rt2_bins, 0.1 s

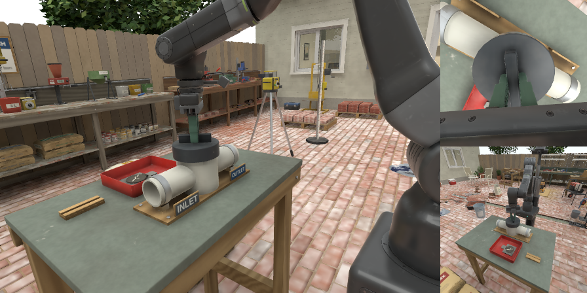R 591 97 156, 0 0 -100, -66 76 0, 15. Base. Camera 71 542 332, 66 -69 -29, -73 -68 -5

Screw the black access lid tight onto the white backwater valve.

0 128 128 128 128 128 138 127 128 128 128
